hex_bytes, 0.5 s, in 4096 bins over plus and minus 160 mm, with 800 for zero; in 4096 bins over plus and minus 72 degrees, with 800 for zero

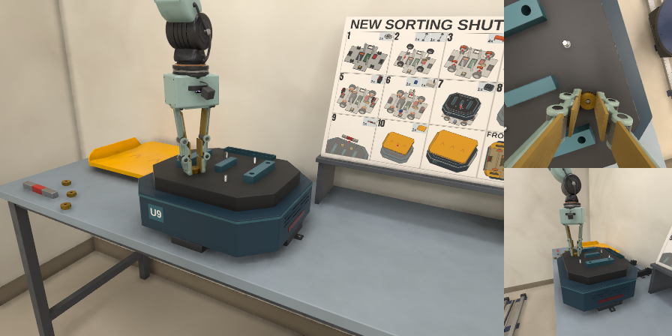R -149 322 895, 0 100 0, -83 0 -56, 26. Base. Camera 510, 1 34 94, 100 -3 0

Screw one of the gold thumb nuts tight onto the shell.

7FD7FE8047FA7F6CCDECD800800800
